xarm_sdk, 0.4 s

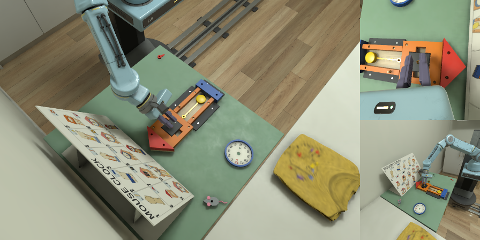R 638 -400 827, 75 19 -63, 24 -97 0, 15. Base. Camera 917 -676 1610, -30 35 -89, 74 67 1
arm.set_servo_cartesian([637.6, -400.2, 827.3, -179.7, -50.7, 13.9])
arm.set_gripper_position(177)
base.move(0.0, 0.0, 0.0)

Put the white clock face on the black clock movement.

arm.set_servo_cartesian([703.0, -370.9, 840.4, -180.4, -50.8, -7.8])
base.move(0.0, -0.1, 0.0)
